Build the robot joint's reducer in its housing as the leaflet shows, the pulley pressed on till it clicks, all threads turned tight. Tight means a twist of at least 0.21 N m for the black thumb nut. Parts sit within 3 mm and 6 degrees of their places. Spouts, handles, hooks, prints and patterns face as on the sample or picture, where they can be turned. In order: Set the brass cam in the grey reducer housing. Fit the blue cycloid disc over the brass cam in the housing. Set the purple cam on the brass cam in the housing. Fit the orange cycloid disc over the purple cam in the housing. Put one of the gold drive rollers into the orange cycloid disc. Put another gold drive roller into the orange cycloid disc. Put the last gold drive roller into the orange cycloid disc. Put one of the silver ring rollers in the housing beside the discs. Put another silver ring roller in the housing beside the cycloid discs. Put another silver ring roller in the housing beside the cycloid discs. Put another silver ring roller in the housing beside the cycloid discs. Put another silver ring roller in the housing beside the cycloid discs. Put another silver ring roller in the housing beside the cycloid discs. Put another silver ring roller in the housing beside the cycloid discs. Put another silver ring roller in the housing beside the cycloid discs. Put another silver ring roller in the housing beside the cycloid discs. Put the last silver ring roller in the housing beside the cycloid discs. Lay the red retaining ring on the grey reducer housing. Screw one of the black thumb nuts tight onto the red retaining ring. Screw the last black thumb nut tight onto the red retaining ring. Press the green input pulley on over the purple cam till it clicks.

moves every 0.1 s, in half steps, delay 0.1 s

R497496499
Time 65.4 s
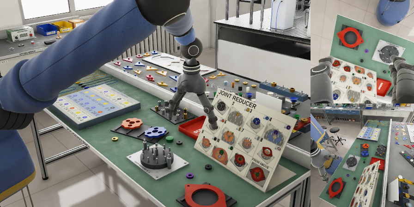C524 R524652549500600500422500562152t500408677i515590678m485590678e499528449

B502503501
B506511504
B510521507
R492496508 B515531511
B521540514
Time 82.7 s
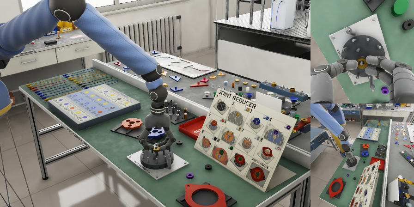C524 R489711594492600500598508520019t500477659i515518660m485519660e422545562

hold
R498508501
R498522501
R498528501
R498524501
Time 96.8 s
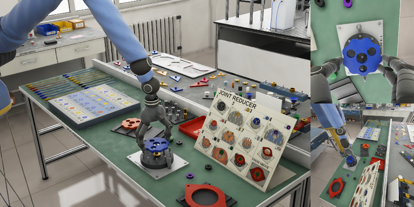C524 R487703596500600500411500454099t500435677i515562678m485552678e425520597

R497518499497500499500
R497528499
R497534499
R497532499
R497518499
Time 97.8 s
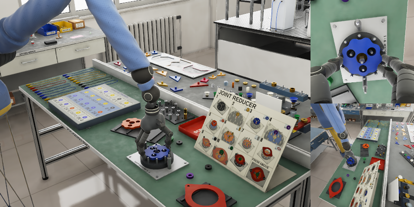C524 R487713596501600498411500454099t500435677i515562678m485552678e430527597

hold
hold
R497496499
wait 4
R497500499
R497504499
R497504499
R497502499
Rm500492500
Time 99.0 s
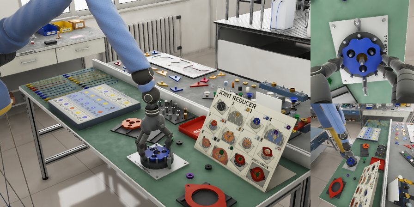C524 R487714596500600498411499454099t500435677i515562678m485552678e431528597

hold
Ri500492500m500491500
hold
R497500499502500499500t500509500i500494500m500493500
R497498499t500503500i500498500m500498500
Rt500499500i500501500m500501500
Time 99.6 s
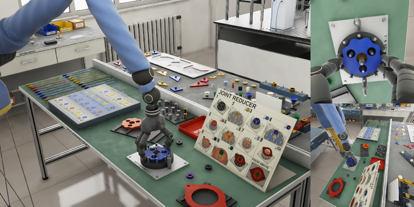C524 R487714596500600499411499454100t500435676i515562678m485552678e431529597

Rt500498500i500502500m500502500
Rt500497500i500504500m500504500
Rt500496500i500505500m500505500
Rt500496500i500508500m500516500
Rt500499500i500506500m500517500
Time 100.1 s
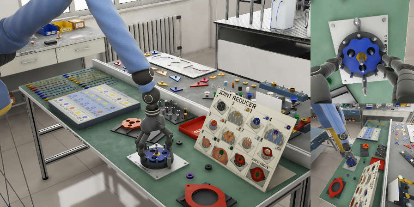C524 R487714596500600499411499454111t500430676i515568678m485559678e431529597

Rt500501500i500502500m500515500
Rt500502500i500497500m500504500
Rm500497500
hold
hold
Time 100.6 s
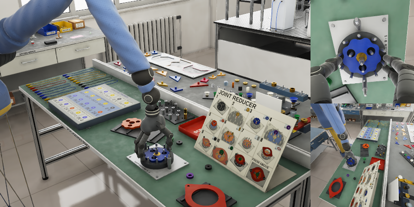C524 R487714596500600499411500454115t500431676i515568678m485570678e431529597

R498478501m500498500
R498458501
R497444499
R498438496t500503500i500497499m500495500
R507438490500496500500t500511500i500489499m500487500
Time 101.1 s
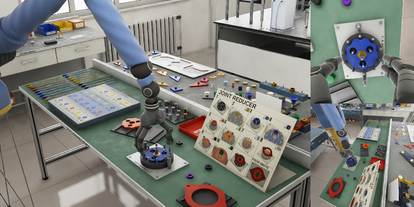C524 R487704596501600499411500454112t500432676i515567678m485566678e425521598

R521442478500492500500t500511500i500489500m500487500
R542460455500488500500t500509500i500487500m500487500
R559480437501486502500t500505500i500487500m500487497
R569494428503486501500t500504500i500488496m500488492
R571496427502486499500t500506500i500488490m500487486
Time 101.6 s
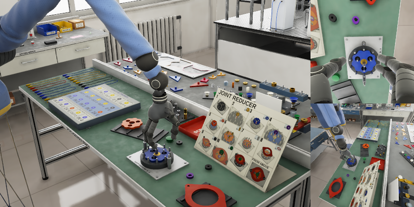C524 R500695583500600500417500445079t500444677i515547677m485544674e425521597

R567496429499486498500t500508499i500486483m500488486
R567498429499486498500t500512492i500489487m500489491
R558516439500484500500t500512487i500490492m500490496
R549536448500486500500t500512484i500496498m500497499
R536552462499492498500t500510489i500494499m500496499
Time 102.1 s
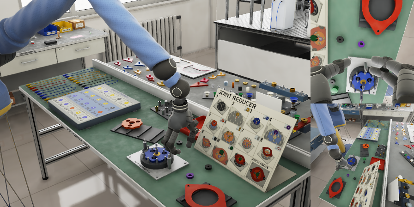C524 R517699565499600500425499434044t500462664i515530660m485528660e434535594

R521556478t500508495i500496500
R508556488t500506499m500498500
R502552495t500503501i500500501m500500501
R499546498t500496503i500497499m500497499
R500536500t500502500i500499500m500499500
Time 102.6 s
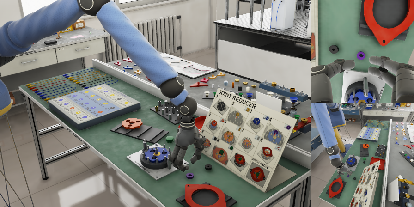C524 R521714562499600500426500433034t500470659i515526660m485527660e439546592

R498520501i500500499
Ri500501500m500501500
Rm500501500
hold
hold
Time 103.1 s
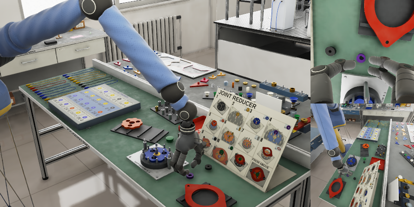C524 R521718562500600500426500433031t500472659i515526660m485526660e440550591

hold
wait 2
R501510502
R504524505
R504534505
R503532501t500504500i500496500m500496500
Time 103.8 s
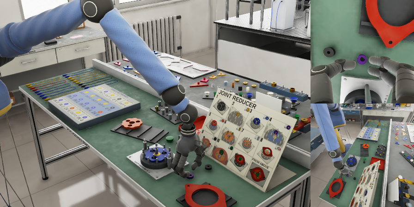C524 R522723563500600500426500433031t500472659i515526660m485526660e442555591

R498520501t500505500m500495500
Ri500495500m500495500
R497496499t500503500i500496500m500495500
Rt500503500i500496500m500495500
Rt500498500i500501500m500495500
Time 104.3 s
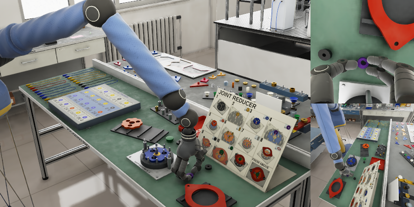C524 R522726563500600500426500433020t500477659i515521660m485519660e443557591

Rt500499500i500499500m500499500
Rt500502498i500498499m500499499
hold
Rt500503499
hold
hold
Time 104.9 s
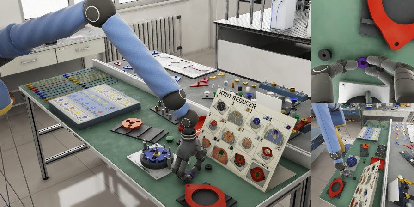C524 R522726563500600500426500433020t500477658i515521660m485518660e443557591

R498486501i500497499m500498499
R498472501500498500500
R497450499500496500500
R494434501500492500500
R492416506502484499500
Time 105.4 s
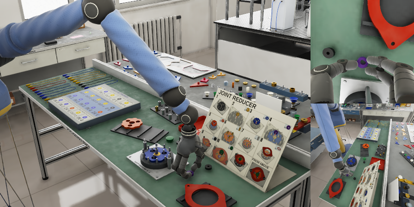C524 R522719562500600500427500431019t500477658i515520660m485518660e440549592

R484408514500478500500
R467416530500474500500
R447434548501474502500
R430462564501474502500t500503499i500497499m500497499
R422486571501474502500
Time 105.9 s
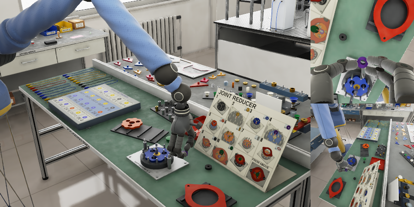C524 R515700569501600500442500419019t500477658i515520660m485518660e434532599

R419498575501474502500
R420502572501474502500m500498499
R423508569501476502500
R434516560501480502500
R454528540501488502500
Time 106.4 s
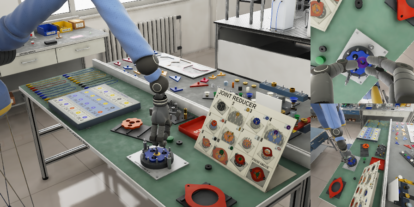C524 R492700590500600500465500406019t500477659i515520660m485518660e429519612

R476534519
R490524507
R496508502
hold
hold
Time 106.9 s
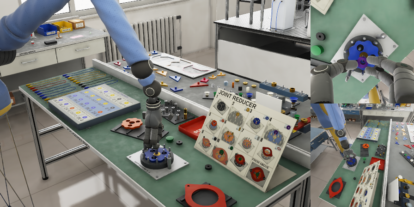C524 R488706595500600500468500405019t500477659i515520660m485518660e431522613

hold
hold
hold
hold
R497496497
R497496497
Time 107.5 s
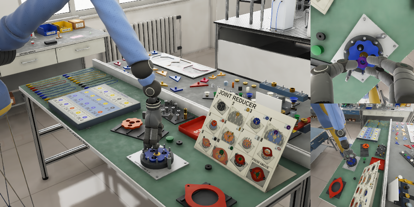C524 R488706595500600500468500405019t500477659i515520660m485518660e430522612

hold
hold
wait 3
R497502497507504495500
R496508495514508492500
R493510494510506493500
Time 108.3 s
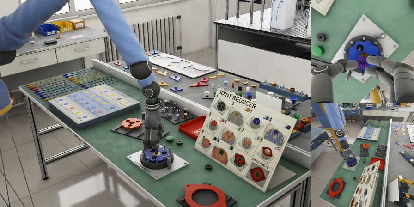C524 R488707594503600505466505406019t500477659i515520660m485518660e430522608

R497508497
R498506501
R498506501
R497508499
R497508499
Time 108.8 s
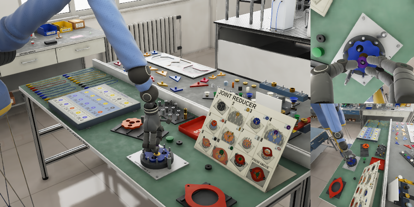C524 R488710594504600506465507407019t500477659i515520660m485518660e431524606

R497504499
hold
hold
R497504499
R497514499
R497518499
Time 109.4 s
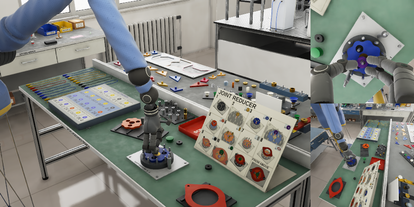C524 R487712594504600506465507407019t500477659i515520660m485518660e432526606

R499516498
R497508499
hold
R497498499
hold
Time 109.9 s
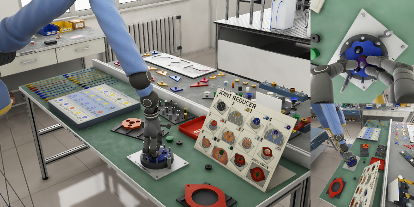C524 R488715594504600506465507407019t500477659i515519660m485518660e433528605

Rt500502499i500498499
Rt500501500i500499500m500499500
R497496499t500499500i500501500m500501500
Rt500498500i500503500m500503500
hold
Ri500502500
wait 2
R497478499i500501500
R497458499t500496500i500505500m500504500
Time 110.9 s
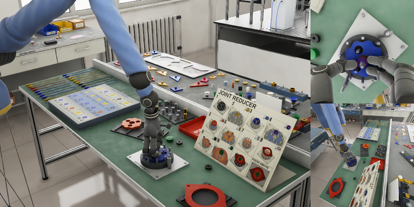C524 R488714594504600506465507407023t500475659i515522660m485521660e433527606

R496440500500496500500t500488501i500513500m500513500
R494432507500490500500t500486506i500520512m500521512
R486432528501478502500t500481516i500519517m500520516
R478440554499468503500t500474516i500524515m500524514
R468462575496466502500t500471510i500525507m500524507
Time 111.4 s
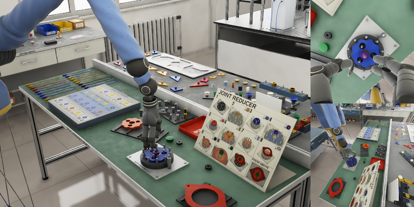C524 R486699599503600506476507403066t500456671i515545674m485544674e425514613

R461482589498466501500i500519502m500520503
R457494596498466501500i500511500
R458498597498464501500
R457498596498464501500
R455498596498466501500
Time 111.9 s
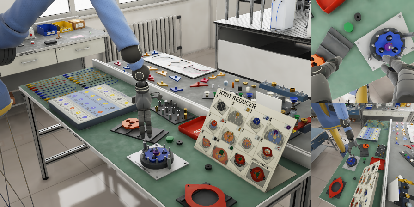C524 R475695623501600504510504401114t500431677i515567678m485567678e422508629

R456496598498466501500
R456496598500466500500e501500528
R455498596500466500500e506506478
R457498596498464501500e512516442
R458498593498466501500e522530436
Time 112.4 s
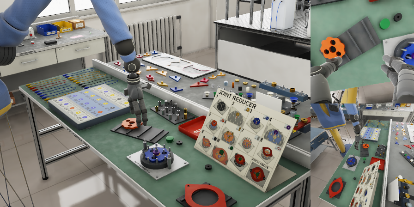C524 R464695650500600502542502409114t500431677i515567678m485567678e421507631

R458500593500466500500e526532465
R463514584500468500500e532534512
R468532571497472499500e536540541
R476546550500482500500e542550536
R484554529e545556522
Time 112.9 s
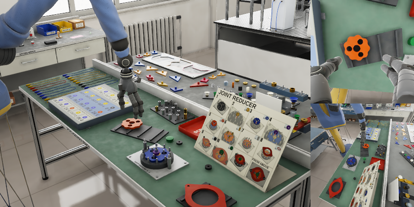C524 R454700673500600500566500425114t500431677i515567678m485567678e428515633

R493548510502500499500e539552509
R496538500
R497518499
hold
hold
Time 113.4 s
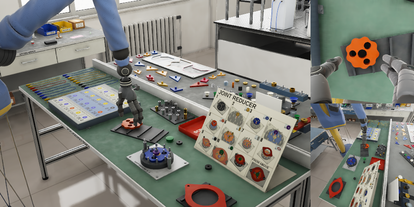C524 R453711675500600500567500426114t500431677i515567678m485567678e434522635

hold
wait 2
R497498499
hold
hold
R497510499
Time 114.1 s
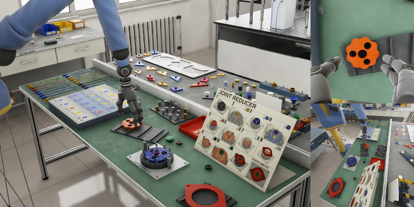C524 R453711675500600500567500426114t500431677i515567678m485567678e434523635

R497526499
R499534498
R499532498t500507500i500496500m500497500
R497520499t500508500i500495500m500496500
Rt500506500i500495500
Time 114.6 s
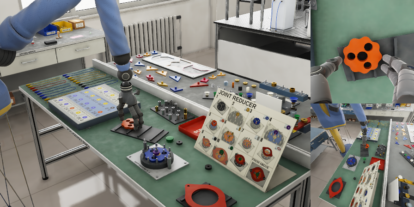C524 R453719675500600500567500426109t500434677i515566678m485566678e438530635

Rt500497500i500499500m500496500
R497496499m500496500
Rm500496500
Rm500496500
Rm500496500
Rm500496500
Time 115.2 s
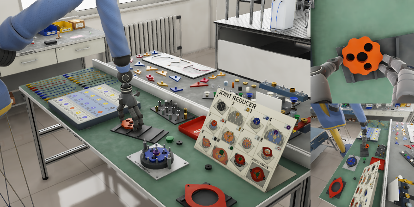C524 R453719675500600500567500426105t500433677i515565678m485557678e439530635

Rm500496500
Rm500495500
hold
Rt500503500i500499500m500500499
Rt500507500i500496500m500498499
Rt500511501i500493501m500495500
Rt500512500i500492501m500492500
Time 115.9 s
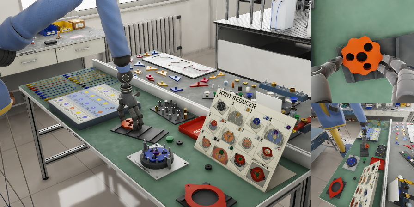C524 R453719675500600500567500426100t500436677i515563678m485555678e439530635

Ri500492501
Rt500512500i500490500m500490500
Rt500511500
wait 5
R497486499500502500500
R497476499500504500500
R497468499500516500500
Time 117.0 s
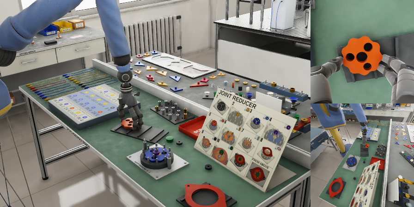C524 R453717675500600500566500425099t500436677i515562678m485554678e437528635

R497466497500530500500e491486489
R499464498500536500500e489486485
R499464498500538500500e490488483
R498466496500538500500e491488480
R499468494500536500500e491488480
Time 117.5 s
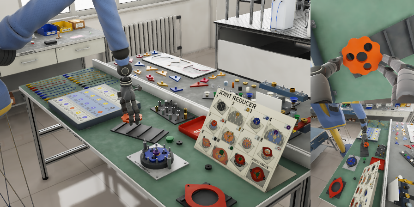C524 R453709675500600500538500408099t500436677i515562678m485554678e433522630

R501466493500536500500e491488480
R501466493500536500500e491488480
R502466490502536499500e488488479
R503470488500536500500
R504470485500536500500
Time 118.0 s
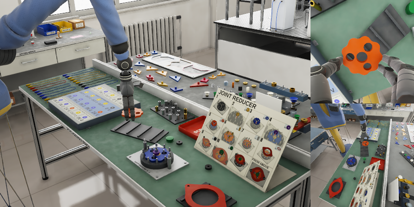C524 R454701673500600500504500400099t500436677i515562678m485554678e429517624

R505472482500536500500
R506474478500536500500
R506478480499536498500
R507482477499536498500
R510486474500536500500
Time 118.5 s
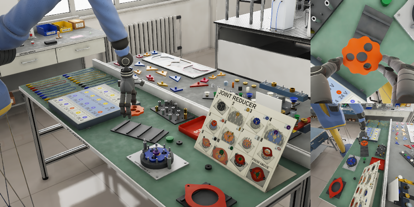C524 R457695667500600500470500405099t500436677i515562678m485554678e426514617

R512488473500536500500
R510492469500536500500e501506482
R509494472500536500500
R509494472499536498500
R509496472499536498500
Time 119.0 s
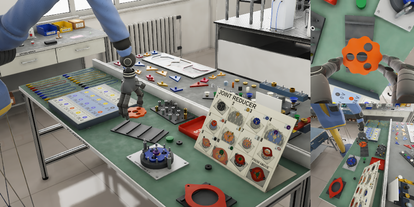C524 R460694660500600500439500421099t500436677i515562678m485554678e424514610

R509496472500536500500
R509496472500536500500
R511496471499536498500
R509496472499536498500
R509496472500536500500
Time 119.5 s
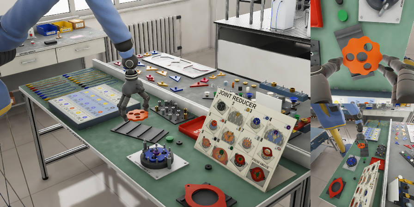C524 R464694652501600500415500447099t500436677i515562678m485554678e423515604

R511496471500536500500e502510484
R510496469500538500500e502510486
R509494472500538500500
R509494472499536498500
R509496472499534498500
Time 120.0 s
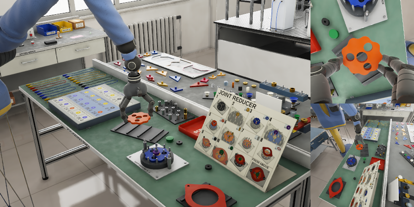C524 R467694645500600500402500479099t500436677i515562678m485554678e422516598

R511496471500536500500
R511496471500536500500
R511496471500536500500
R509496472500536500500
R509494472499536498500
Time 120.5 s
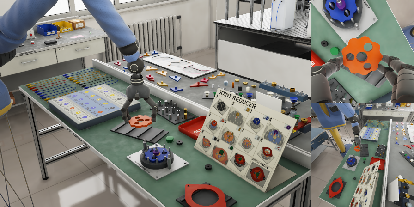C524 R471694637500600500401500514099t500436677i515562678m485554678e421518592

R509494472499536498500
R511496471500536500500
R511496471500536500500
R509496472500536500500
R509496472500536500500
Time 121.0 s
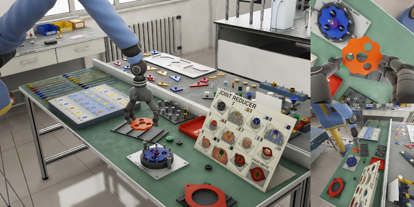C524 R474694629500600500412500547099t500436677i515562678m485554678e420519586

R509496472500536500500e504512489
R509494472499536498500
R509494472499536498500
R511496471500536500500
R511496471500538500500
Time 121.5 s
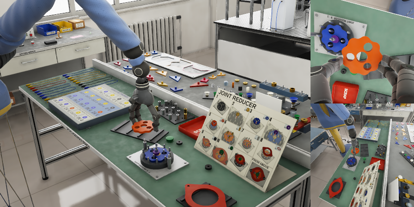C524 R478694622500600500433500575099t500436677i515562678m485554678e418521581

R512496473500536500500
R509496472498536501500
R509496472498536501500
R509496472500536500500
R509496472499536498500
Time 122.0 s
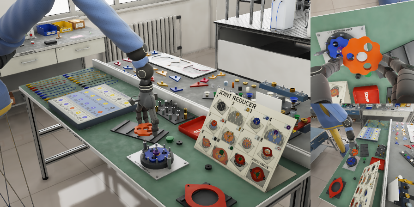C524 R481694615500600499460500592099t500436677i515562678m485554678e417523577

R509496472499536498500
R509496472500536500500
R512496473500536500500
R510496474500536500500
R509496472500536500500
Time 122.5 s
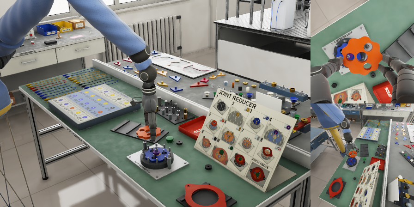C524 R485694607500600500498500600099t500436677i515562678m485554678e416526571

R509496472500536500500
R508496474500534500500
R504498485499520498500
R502496495499506498500
hold
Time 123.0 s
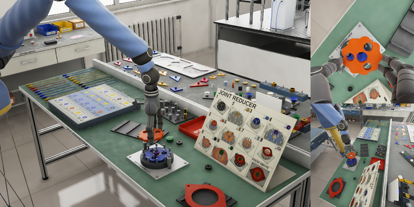C524 R487695601500600500521500598099t500436677i515562678m485554678e415528567

hold
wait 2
R496496502
R497496503
hold
hold
